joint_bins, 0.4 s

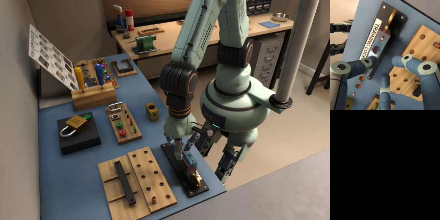R joints -21 18 106 -1 50 39, 410 171 128, -5 3 -100, 95 -30 -5, 27, tips 0 -21 146, 19 11 146, -19 11 146. Torso joints 269. Base. Camera 757 540 684, -48 -62 -62, -79 62 -1

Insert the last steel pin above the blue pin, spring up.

129 166 69 122 143 155 50 128 128 128 128 128 128 128 128 128 128 128 128 128
